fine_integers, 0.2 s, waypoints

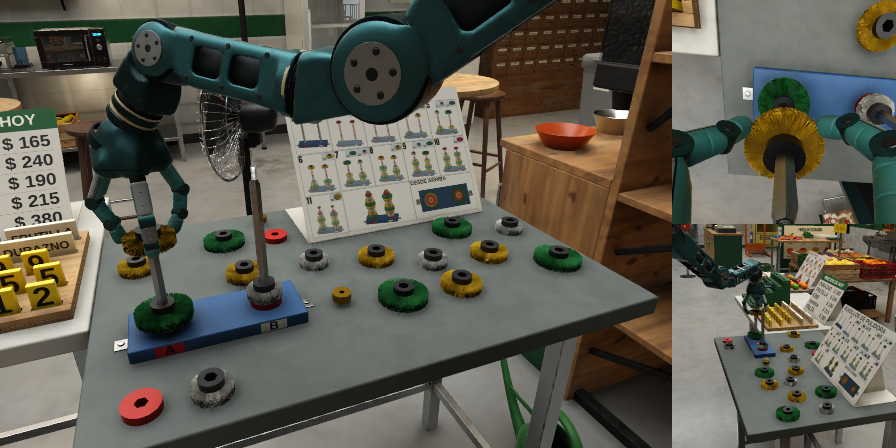R 624 250 169, 0 0 -100, -73 -68 0, 63, tips 0 -39 152, 34 20 152, -35 20 152. Base. Camera 20 446 452, 68 -60 -42, -67 -74 -2
62414,25001,16944,-28834,12471,-19,6307,0,-3930,15210,3426,1978,15218,-3521,2033,15233,0,0,0

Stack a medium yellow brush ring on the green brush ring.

62422,25008,17124,-28829,12475,-28,5175,0,-3782,15161,3229,1830,15168,-3321,1883,15183,-7,1,0
